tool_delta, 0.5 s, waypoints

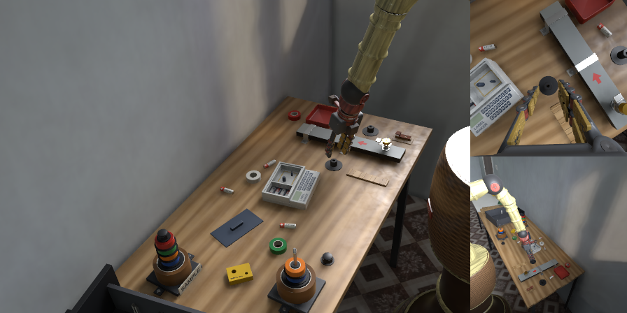R 229 1004 1288, -14 95 26, 89 0 45, 44. Base. Camera 1082, -7 61 79, 99 11 0

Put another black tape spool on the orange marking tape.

R492499546500501500500 B500500500
